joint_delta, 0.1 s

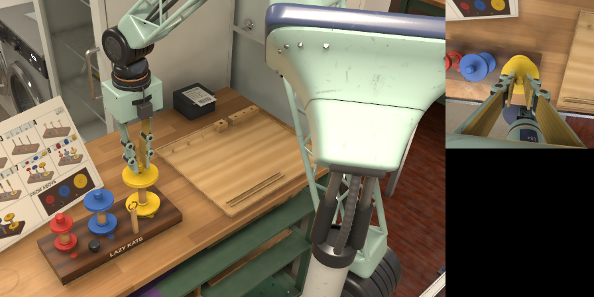R joints -13 18 116 0 47 12, 630 133 205, 0 0 -100, 0 -100 0, 20. Torso joints 22. Base. Camera -236 603 1012, 59 -52 -62, -64 -77 4

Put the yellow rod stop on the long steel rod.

R500505504500490500480 B500500500
